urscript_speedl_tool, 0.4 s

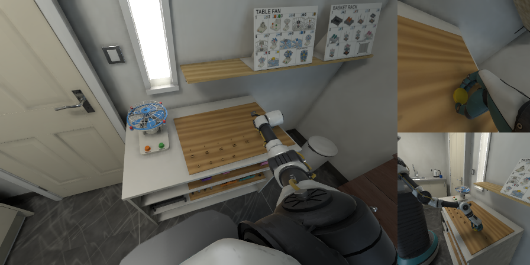R 414 672 622, 0 100 0, 49 0 87, 35, tips 15 22 124, 23 72 125, 6 71 125, -10 40 60, -21 39 54. Base. Head -26 47. Camera 705, 0 74 67, 100 0 0

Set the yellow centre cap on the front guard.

speedl(in_tool([0.003, 0.000, -0.111, 0.00, 0.00, 0.00]), a=5)
rq_move(200)
set_thumb([0.000, 0.000, 0.000])
set_index([0.000, 0.000, 0.000])
set_middle([0.000, 0.000, 0.000])
set_ring([0.000, 0.004, -0.007])
set_little([-0.002, 0.005, -0.008])
set_base([0.000, 0.000, 0.000])
set_head([0.00, 0.00])
